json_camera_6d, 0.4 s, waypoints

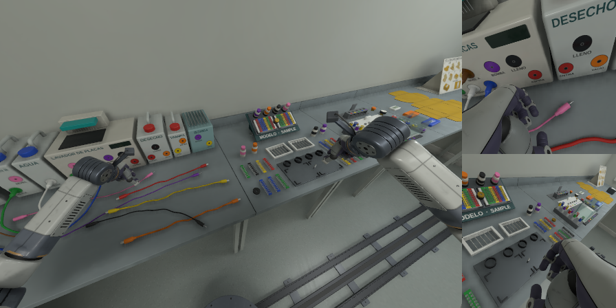R 342 12 554, -22 57 79, 67 -50 54, 13, tips 17 27 107, 18 67 107, 6 43 74, -10 40 66, -21 39 59. L -411 108 669, 26 60 76, 65 47 -60, 15, tips 17 -25 107, 17 -67 108, 6 -43 74, -10 -40 66, -22 -39 59. Base. Head 0 43. Camera 580, 0 -73 -68
{"right": {"position": [0.342, 0.012, 0.554], "rotation": [-0.709, -0.651, 0.271, 0.671, -0.504, 0.544], "gripper": 0.013, "thumb": [0.017, 0.027, 0.107], "index": [0.018, 0.067, 0.107], "middle": [0.006, 0.043, 0.074], "ring": [-0.010, 0.040, 0.066], "little": [-0.021, 0.039, 0.059]}, "left": {"position": [-0.411, 0.108, 0.669], "rotation": [0.715, -0.644, 0.272, 0.651, 0.471, -0.596], "gripper": 0.015, "thumb": [0.017, -0.025, 0.107], "index": [0.017, -0.067, 0.108], "middle": [0.006, -0.043, 0.074], "ring": [-0.010, -0.040, 0.066], "little": [-0.022, -0.039, 0.059]}, "base": [0.000, 0.000, 0.000], "head": [0.000, 0.750]}

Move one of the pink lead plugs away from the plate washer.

{"right": {"position": [0.342, 0.012, 0.554], "rotation": [-0.709, -0.651, 0.271, 0.671, -0.504, 0.544], "gripper": 0.013, "thumb": [0.018, 0.027, 0.107], "index": [0.018, 0.067, 0.107], "middle": [0.006, 0.043, 0.074], "ring": [-0.010, 0.041, 0.066], "little": [-0.021, 0.039, 0.060]}, "left": {"position": [-0.407, 0.096, 0.683], "rotation": [0.634, -0.702, 0.325, 0.743, 0.435, -0.510], "gripper": 0.006, "thumb": [0.017, -0.029, 0.105], "index": [0.018, -0.062, 0.106], "middle": [0.006, -0.043, 0.073], "ring": [-0.010, -0.040, 0.065], "little": [-0.021, -0.039, 0.058]}, "base": [0.000, 0.000, 0.000], "head": [0.000, 0.750]}
